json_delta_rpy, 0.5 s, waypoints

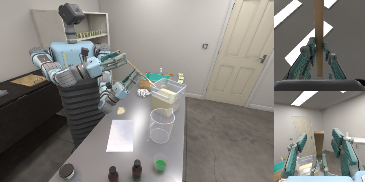R 550 157 546, 0 96 28, 99 3 -11, 60. L 537 240 450, 6 69 72, -99 -3 11, 19. Camera 1100 -39 699, -78 40 -49, 45 89 3

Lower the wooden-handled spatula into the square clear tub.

{"right": {"position": {"x": 0.4, "y": 0.2, "z": 0.6}, "rotation": {"roll": 0.0, "pitch": 0.0, "yaw": -0.1}, "grip": 0.17}, "left": {"position": {"x": -0.1, "y": -0.1, "z": -0.2}, "rotation": {"roll": 0.1, "pitch": 0.0, "yaw": 0.0}, "grip": 0.00}}
